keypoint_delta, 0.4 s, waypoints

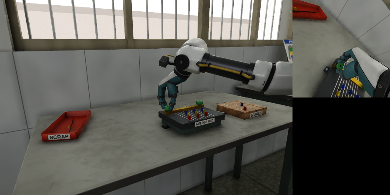R 74 191 649, -1 100 -1, -54 0 84, 19, tips 15 30 124, 24 62 125, 7 65 125, -10 43 56, -22 42 51. Base. Camera 267, -1 23 97, 100 4 0

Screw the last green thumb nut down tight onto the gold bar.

R500500501473500513531500491t500515496i499494498m499491497r500500500l501500500 B500500500
